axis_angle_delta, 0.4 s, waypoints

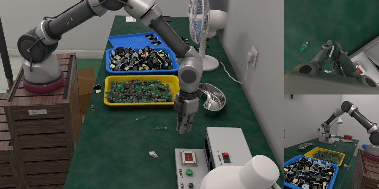R 831 -394 811, 0 0 -100, 38 -93 0, 8. Camera 532 -1388 1587, 11 84 -52, 99 -12 2

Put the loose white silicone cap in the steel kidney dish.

position: 4.0 5.2 4.7; rotation: 0.01 0.01 1.00 13.6; gripper: 0.9
